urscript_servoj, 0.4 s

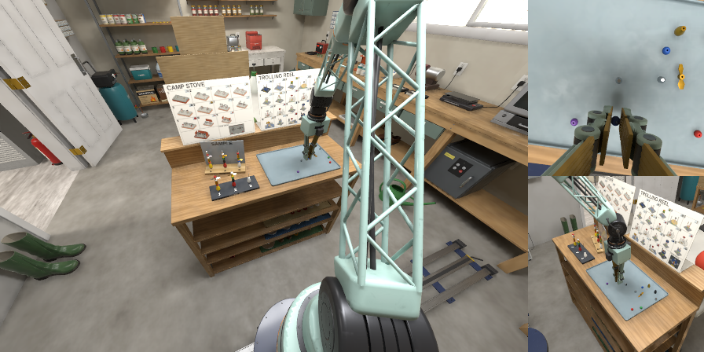R joints 26 43 100 0 37 -26, 747 -348 938, 1 0 -100, 0 -100 0, 12. Torso joints 150. Camera 57 182 1583, 67 -24 -70, -34 -94 0
servoj([0.4504, 0.7462, 1.7468, -0.0023, 0.6397, -0.4495])
rq_move(237)
set_torso([0.150])

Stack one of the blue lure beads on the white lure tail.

servoj([0.3439, 0.6674, 1.8277, -0.0016, 0.6456, -0.3438])
rq_move(242)
